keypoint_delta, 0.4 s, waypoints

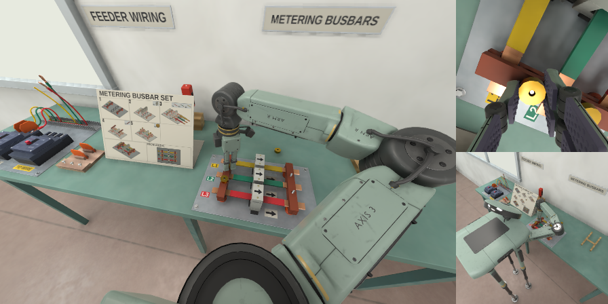R 1 426 372, -1 100 0, 26 0 -96, 25. Base. Head 12 45. Camera 503, 0 71 71, 100 0 0

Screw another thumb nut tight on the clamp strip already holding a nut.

R500500500496500512504500488 B500500500
